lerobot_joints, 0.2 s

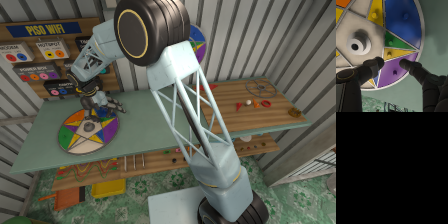R joints -27 35 16 94 -13 51 115, 620 436 68, 2 0 -100, 38 -92 1, 31, tips 0 -28 176, 30 117 164, 0 26 178, -30 114 165. Torso joints 335. Base. Camera 18 189 724, 65 -13 -75, -19 -98 0
{"j1.pos": -26.7, "j2.pos": 35.4, "j3.pos": 16.1, "j4.pos": 94.4, "j5.pos": -12.9, "j6.pos": 51.0, "j7.pos": 115.4, "grip.pos": 20, "thumb_x.pos": 0.0, "thumb_y.pos": -28.3, "thumb_z.pos": 175.7, "index_x.pos": 30.3, "index_y.pos": 116.6, "index_z.pos": 163.5, "middle_x.pos": 0.0, "middle_y.pos": 25.6, "middle_z.pos": 177.6, "ring_x.pos": -30.3, "ring_y.pos": 114.1, "ring_z.pos": 165.1, "t1.pos": 334.9, "forward.pos": 0.0, "left.pos": 0.0, "turn_left.pos": 0.0}

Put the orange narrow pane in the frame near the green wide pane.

{"j1.pos": -23.9, "j2.pos": 31.5, "j3.pos": 16.5, "j4.pos": 96.7, "j5.pos": -11.9, "j6.pos": 52.9, "j7.pos": 111.3, "grip.pos": 21, "thumb_x.pos": 0.0, "thumb_y.pos": -28.6, "thumb_z.pos": 175.7, "index_x.pos": 30.3, "index_y.pos": 123.6, "index_z.pos": 157.5, "middle_x.pos": 0.0, "middle_y.pos": 26.3, "middle_z.pos": 177.4, "ring_x.pos": -30.3, "ring_y.pos": 124.1, "ring_z.pos": 158.1, "t1.pos": 334.8, "forward.pos": 0.0, "left.pos": 0.0, "turn_left.pos": 0.0}
